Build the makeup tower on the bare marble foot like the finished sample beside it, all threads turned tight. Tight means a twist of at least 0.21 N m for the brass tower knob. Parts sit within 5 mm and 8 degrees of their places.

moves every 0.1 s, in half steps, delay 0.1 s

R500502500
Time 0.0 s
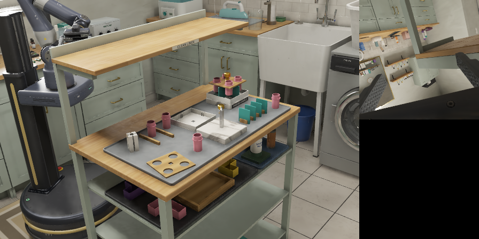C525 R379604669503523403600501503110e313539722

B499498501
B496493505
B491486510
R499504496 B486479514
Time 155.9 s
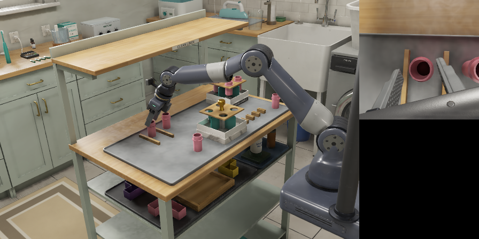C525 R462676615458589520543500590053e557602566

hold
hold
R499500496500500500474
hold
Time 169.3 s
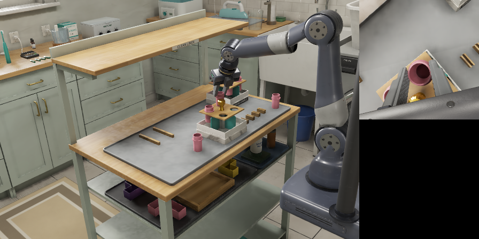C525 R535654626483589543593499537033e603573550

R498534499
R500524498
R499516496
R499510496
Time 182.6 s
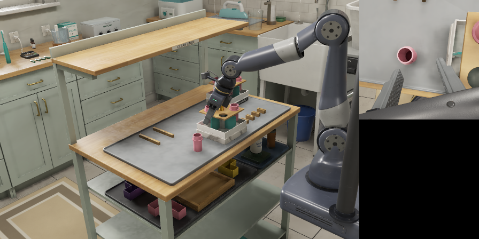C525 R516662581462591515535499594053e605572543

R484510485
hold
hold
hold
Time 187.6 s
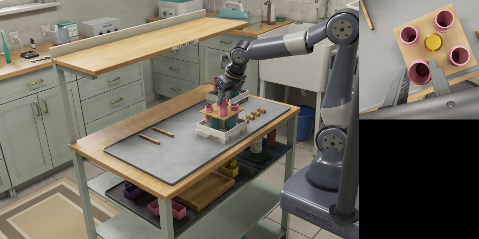C525 R535652600474591532577499564032e616570539

R497542497
R497542497
R498534499
R500524498
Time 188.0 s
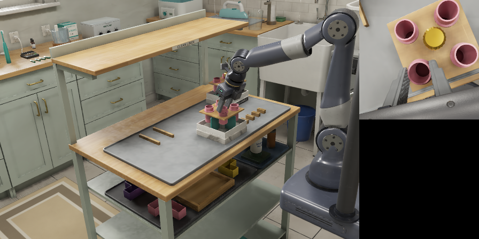C525 R535660600474591532577499564032e613571541

R499516496
R497510497
hold
hold
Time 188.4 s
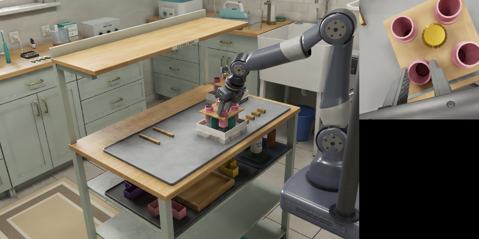C525 R535661600474591532577500564032e612571541

R499502496500500500514
hold
hold
hold
hold
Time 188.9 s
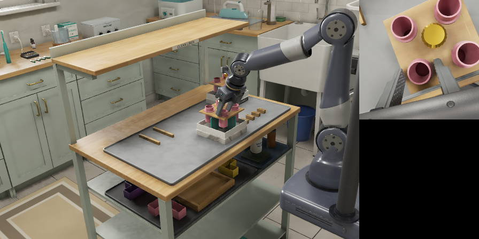C525 R535661600474591532577500564046e613571541

hold
R502488493
R507472486
R513458478
R520452474500500500524
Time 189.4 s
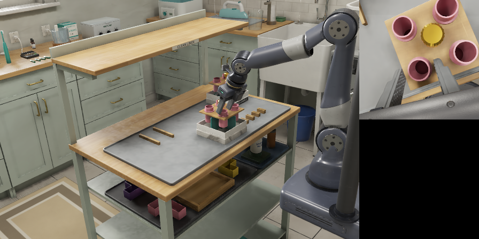C525 R537657598474591532577500564046e617570539

R533456465
R545464458
R552470454
R550474454
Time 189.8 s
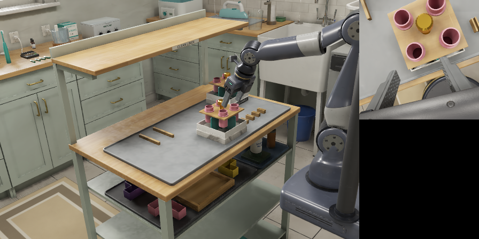C525 R545647591473591532577500564070e632571532

R538480464
R523488476
R509496487
R500500494
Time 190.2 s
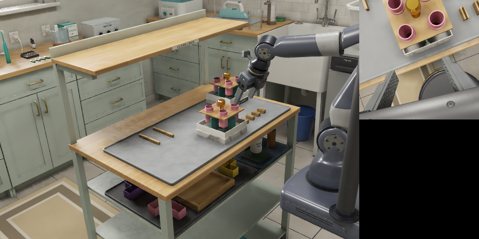C525 R553643585473591532577500564070e640573528

hold
hold
hold
hold
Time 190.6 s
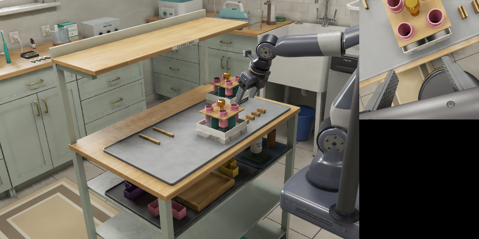C525 R554643585473591532577500564070e640573528

hold
hold
hold
hold
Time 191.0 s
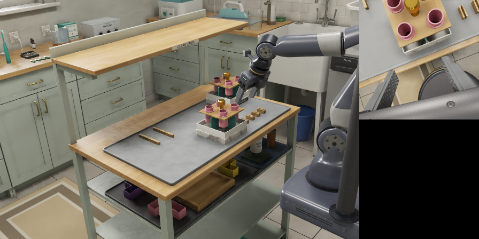C525 R554643585473591532577500564070e640573528

hold
hold
hold
hold
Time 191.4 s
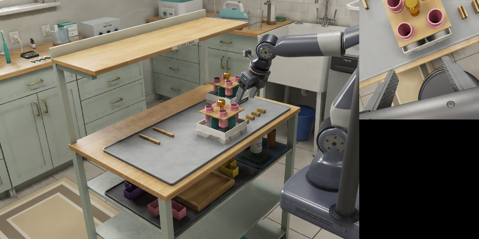C525 R554643585473591532577500564070e640573528

done
